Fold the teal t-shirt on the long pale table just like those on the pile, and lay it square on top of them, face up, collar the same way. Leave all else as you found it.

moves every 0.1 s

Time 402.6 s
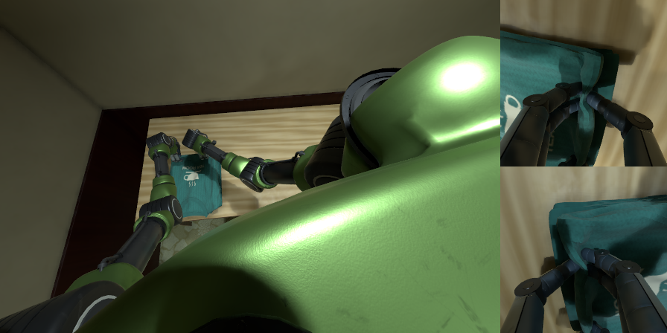C568 R435718354502598483511483402001t500488645i512505648m488507646e507642299 L399718349502598482489518598001t500512644i512493646m488494646e430638263

L501499499
hold
hold
hold
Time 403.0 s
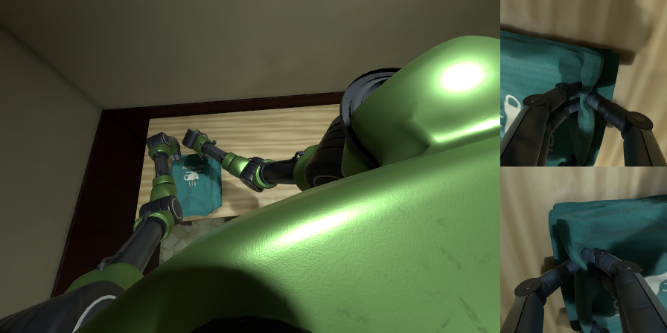C568 R435718354502599483511483402001t500488645i512505648m488507646e507642299 L399718350502598483489518598001t500512644i512493646m488494646e430638264

R501499501498500500500 L501499502499500500500
R502499503497500500500 L501499503497500499500
R502499505496501499500 L502499505496501499500
R502500505496501499500 L502500506496501500500
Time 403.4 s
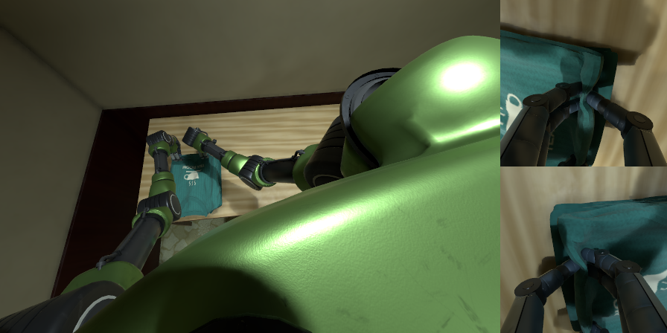C568 R436718355502598479510479403001t500488645i512505648m488507646e506642301 L399718351502598479490521597001t500512644i512493646m488494646e429636267

R501500505496501500500 L502501505496501500500
R502501504497500500500 L501500505497500500500
R501500504497500500500 L501500504497500500500
R502501503 L502500504498501500500
